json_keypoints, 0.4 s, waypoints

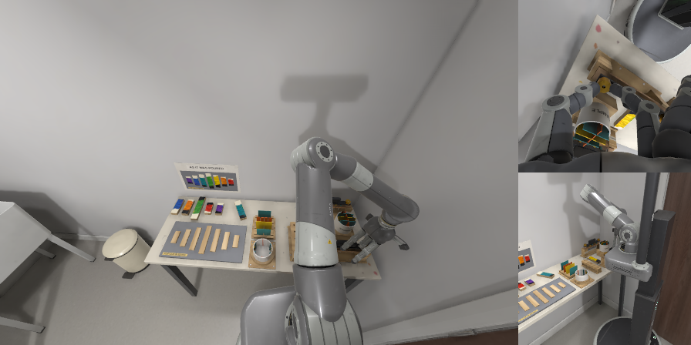R 324 -398 144, 0 0 -100, -32 95 -1, 16, tips 0 -20 175, 30 125 157, 0 19 178, -30 125 157. Base. Camera 22 146 923, 73 -10 -67, -13 -99 0
{"arm": {"points": [323.0, -397.3, 264.4, 329.4, -414.9, 144.5, 317.7, -380.7, 144.3], "thumb": [0.0, -20.3, 175.4], "index": [30.3, 124.8, 156.8], "middle": [0.0, 19.1, 178.2], "ring": [-30.3, 124.7, 156.9]}, "base": [0.0, 0.0, 0.000]}

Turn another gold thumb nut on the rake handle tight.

{"arm": {"points": [322.5, -398.1, 271.8, 334.6, -411.1, 151.8, 310.7, -384.4, 151.9], "thumb": [0.0, -22.1, 177.0], "index": [30.3, 126.1, 156.2], "middle": [0.0, 18.1, 178.3], "ring": [-30.3, 124.6, 156.9]}, "base": [0.4, 0.0, 0.000]}
